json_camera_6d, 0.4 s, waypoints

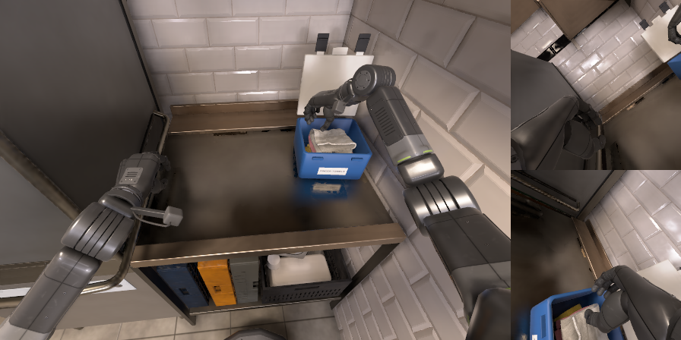R 197 -149 717, 3 56 83, -71 -57 42, 34, tips 15 22 124, 21 71 125, 4 72 125, -12 72 122, -28 74 109. L -224 11 543, -1 11 99, 1 99 -11, 18, tips 15 -30 124, 21 -64 125, 4 -63 125, -13 -64 122, -27 -66 109. Base. Head -6 46. Camera 1475, 0 -70 -72
{"right": {"position": [0.197, -0.149, 0.717], "rotation": [-0.708, 0.597, -0.378, -0.706, -0.572, 0.419], "gripper": 0.034, "thumb": [0.015, 0.022, 0.124], "index": [0.021, 0.071, 0.125], "middle": [0.004, 0.072, 0.125], "ring": [-0.012, 0.072, 0.122], "little": [-0.028, 0.074, 0.109]}, "left": {"position": [-0.224, 0.011, 0.543], "rotation": [1.000, -0.012, 0.010, 0.013, 0.994, -0.108], "gripper": 0.018, "thumb": [0.015, -0.030, 0.124], "index": [0.021, -0.064, 0.125], "middle": [0.004, -0.063, 0.125], "ring": [-0.013, -0.064, 0.122], "little": [-0.027, -0.066, 0.109]}, "base": [0.000, 0.000, 0.000], "head": [-0.098, 0.798]}

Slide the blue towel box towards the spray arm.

{"right": {"position": [0.186, -0.137, 0.730], "rotation": [-0.476, 0.752, -0.455, -0.879, -0.391, 0.272], "gripper": 0.034, "thumb": [0.015, 0.022, 0.124], "index": [0.021, 0.072, 0.126], "middle": [0.005, 0.072, 0.125], "ring": [-0.012, 0.072, 0.122], "little": [-0.027, 0.074, 0.109]}, "left": {"position": [-0.224, 0.011, 0.543], "rotation": [1.000, -0.013, 0.009, 0.014, 0.994, -0.108], "gripper": 0.018, "thumb": [0.015, -0.029, 0.124], "index": [0.021, -0.063, 0.126], "middle": [0.004, -0.063, 0.125], "ring": [-0.013, -0.064, 0.122], "little": [-0.028, -0.065, 0.109]}, "base": [0.000, 0.000, 0.000], "head": [-0.083, 0.800]}
